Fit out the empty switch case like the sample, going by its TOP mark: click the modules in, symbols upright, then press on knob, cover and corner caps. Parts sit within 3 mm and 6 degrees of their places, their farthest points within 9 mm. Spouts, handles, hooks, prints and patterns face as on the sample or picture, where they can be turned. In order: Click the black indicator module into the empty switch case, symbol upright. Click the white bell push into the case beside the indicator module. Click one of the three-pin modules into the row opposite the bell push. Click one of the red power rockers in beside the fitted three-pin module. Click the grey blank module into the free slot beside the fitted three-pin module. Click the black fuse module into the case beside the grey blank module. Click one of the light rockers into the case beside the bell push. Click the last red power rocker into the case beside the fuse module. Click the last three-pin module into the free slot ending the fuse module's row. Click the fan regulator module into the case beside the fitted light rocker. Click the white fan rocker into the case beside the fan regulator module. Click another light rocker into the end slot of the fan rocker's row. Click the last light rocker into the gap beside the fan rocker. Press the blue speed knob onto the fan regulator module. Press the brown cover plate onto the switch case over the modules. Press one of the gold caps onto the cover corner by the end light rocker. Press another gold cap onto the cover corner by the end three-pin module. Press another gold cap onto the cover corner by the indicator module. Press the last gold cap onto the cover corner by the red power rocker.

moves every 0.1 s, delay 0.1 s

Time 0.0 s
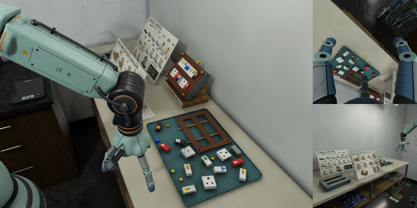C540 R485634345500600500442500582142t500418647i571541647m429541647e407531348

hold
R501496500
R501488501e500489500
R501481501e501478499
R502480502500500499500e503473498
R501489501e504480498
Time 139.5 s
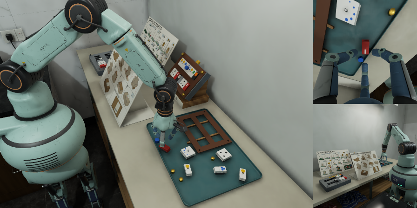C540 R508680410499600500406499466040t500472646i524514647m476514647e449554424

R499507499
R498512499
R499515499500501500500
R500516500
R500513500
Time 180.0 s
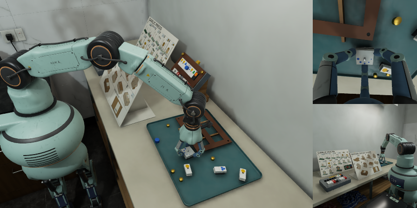C540 R533689401500600500496500400044t500468646i526516646m476513645e460583420

hold
Ri485487493
hold
R500498500
R500491500
R499483502
R494475514500497500500
R489471528500492500500
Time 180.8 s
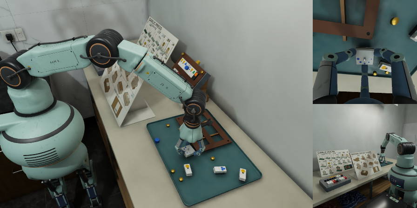C540 R533686401500600500496500400044t500468646i526516646m476513645e459580421

R485473544500488500500
R483478556500484500500i485486493m512494496
R482481561500481500500
R482482560501480501500
R483483561501478501500
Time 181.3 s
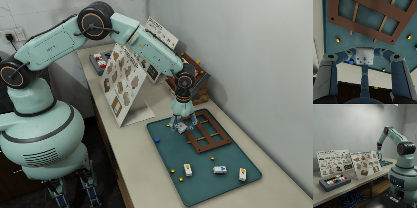C540 R526673425501600499521499402044t500468646i527516646m476514645e452562435

R483484561500476501500
R482484561500475501500
R481484561501474501500
R481484560501473500500i485486492
R482485560501472500500
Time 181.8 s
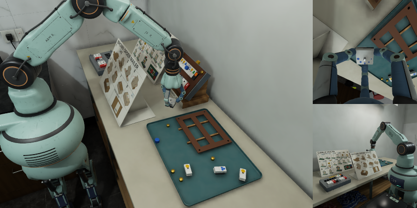C540 R517664459500600500562500421044t500468646i527516647m476514645e444552453

R481485561500471500500
R480486561500470501500
R480487560501469501500
R479488560501469500500
R478488560501469500500
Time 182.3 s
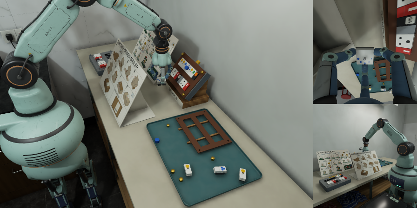C540 R506656492500600500594500466044t500468646i527515646m477514645e435547468

R477489560500469501500
R477490559500470500500
R476491560501469500500t500514495i485485493m510494496
R475492559501469500500
R473494558501470500500
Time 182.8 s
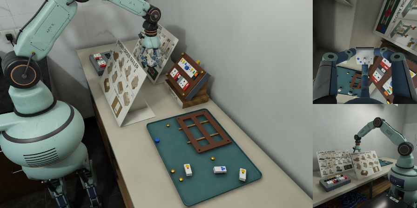C540 R494650525500600500597500524044t500468646i528515646m477514645e427549482

R471496558500471501500
R470497558500471501500
R469499558501472500500
R468501556501473500500t500515494i484486492m509494496
R465504554501474500500
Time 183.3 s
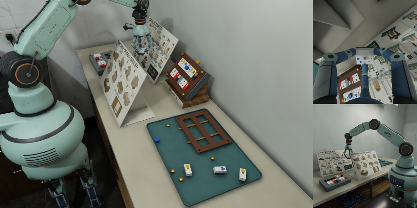C540 R479648557500600500570500571044t500468646i528515646m477514645e421556497

R462507553501475500500
R459511550501477500500
R458515546501479500500
R455520541500480500500t500514495m508494497
R453525536500482500500
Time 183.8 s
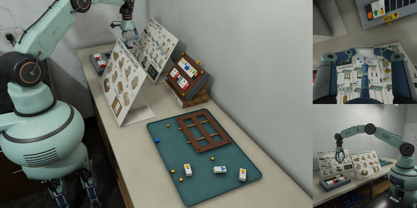C540 R458653585500600500531500595044t500468646i528515646m477514645e413569512

R451530529501485500500
R452534522501489500500
R456534513501493501500
R464531506
R474523502500500500500
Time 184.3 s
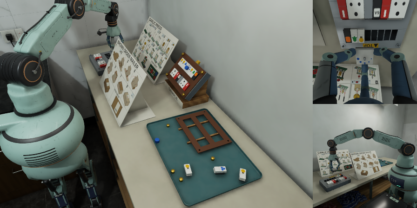C540 R432669599500600500507500600044t500468646i528515646m476513645e402579522

R484515500
R493507500
R498502500m507494497
R500500500
hold
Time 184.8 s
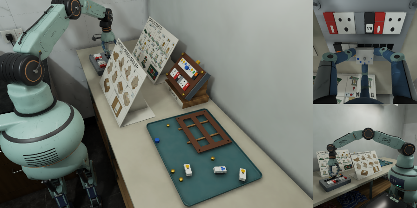C540 R424677600500600500506500600044t500468646i528515646m476513645e398580523

hold
R500501500
R500502500
R500505500500501501500
R500507500
R500509500
